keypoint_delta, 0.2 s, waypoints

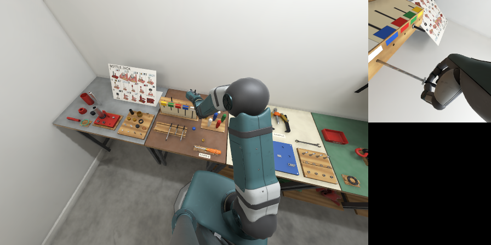R 76 596 622, 38 35 85, -89 -9 44, 0, tips 18 35 107, 19 54 108, 7 44 68. Base. Head 25 58. Camera 859, 0 84 54, 100 0 0

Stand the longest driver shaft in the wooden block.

R500535500t500502499i501497499m500500499 E499500
